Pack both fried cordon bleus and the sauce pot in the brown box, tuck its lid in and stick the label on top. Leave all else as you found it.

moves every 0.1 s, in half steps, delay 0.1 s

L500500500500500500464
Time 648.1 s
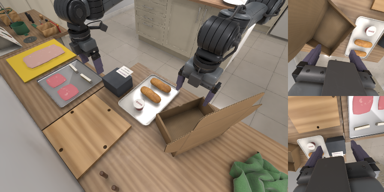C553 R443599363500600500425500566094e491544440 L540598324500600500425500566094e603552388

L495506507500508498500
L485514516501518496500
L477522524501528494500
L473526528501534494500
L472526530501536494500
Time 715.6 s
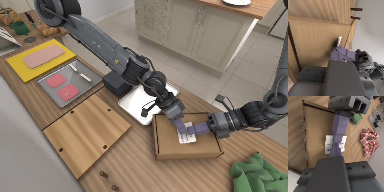C553 R535626302551574456513443419000e436543362 L539626302415553497447415499000e599526351

L500494502
hold
L500494502
L504498503
L520494503
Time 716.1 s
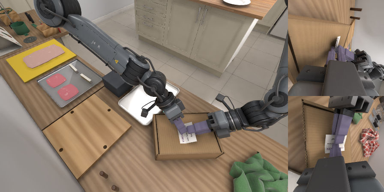C553 R535626302551574456512443419000e436543362 L539625302415553497447415498012e600526351

L538488503
L551478501
L547474500
Re501492484 L531482499
Re499486471
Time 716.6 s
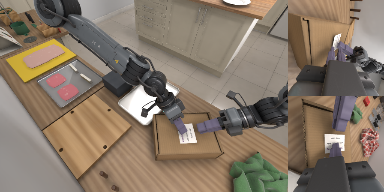C553 R535626302551574456513443419000e436543362 L549621302415553497447415498012e604521352

Re502482468
Re502482468
R500498500500500498500 L516484501
R502484500501500494500e484496487 L542462501
R514482502502500488500e493496495 L554456504
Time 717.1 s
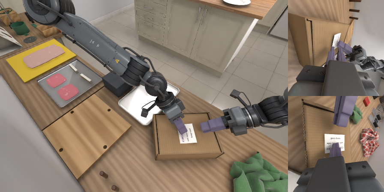C553 R535626302551574456512443419000e435539355 L551619302415553497447415498012e606520352

R532492502501500484500e517498505 L545462500
R530506501500500488500e529500507 L526476503
R518510501e522498502
R502512500e514496499 L500500500
R500512500e513494496
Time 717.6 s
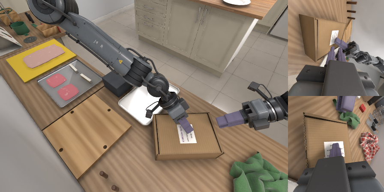C553 R541625302558569456507443418000e438538355 L561610303416553497447415498012e612513354

R500510500e509496497
hold
hold
hold
R500502500500500500540 L502496500500500500540
R495478503500500500540 L506484501500500500540
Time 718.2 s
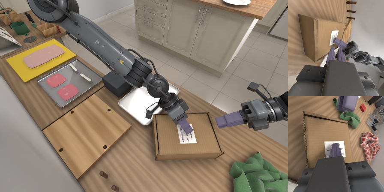C553 R541626302558569456507442419000e439538354 L560611303415553497447415498012e612513354

R488448508500500500540 L512470500500500500540
R474424518500500500540 L514462500500500500540
R465418526500500500540 L514460500500500500540
R465430526500500500538e427490485 L512466502500500502531
R474446520 L510474500
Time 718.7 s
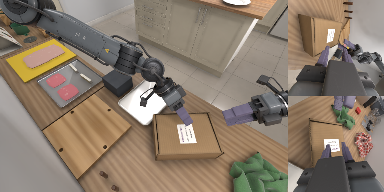C553 R535609307558569456507442419043e423537351 L564602303415553497447415498051e616507357

R486470510 L506484499
hold
R500500500
hold
R500500500
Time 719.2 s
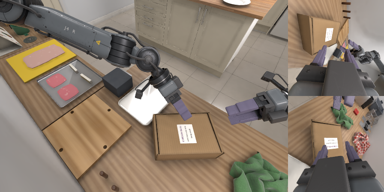C553 R532604309558569456507442419060e416536349 L565599303415553497447415498060e618504358

hold
hold
hold
hold
hold
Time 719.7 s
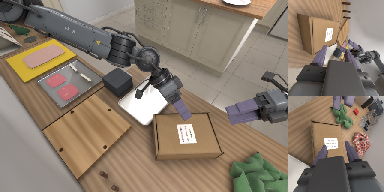C553 R532604309558569456507442419060e416536349 L565599303415553497447415498060e618504358

done
